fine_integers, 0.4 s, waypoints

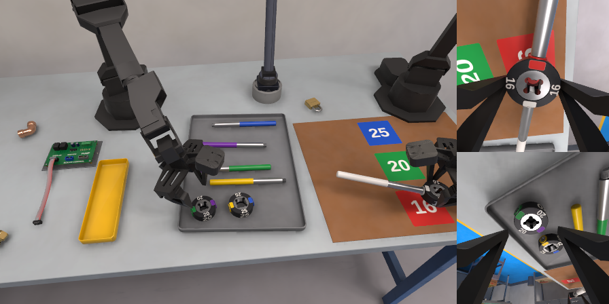R 452 -211 71, 11 30 -95, -92 40 2, 66. L 466 331 71, 1 -4 -100, 99 -14 1, 59. Camera 839 -132 647, -67 -1 -75, 2 100 -2
45227,-21078,7088,-15646,23980,2817,6600,46599,33116,7051,23453,20321,-346,5941

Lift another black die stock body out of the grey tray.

45315,-21269,5790,-15574,24049,2683,6594,46363,33359,5887,23551,20257,-369,4918
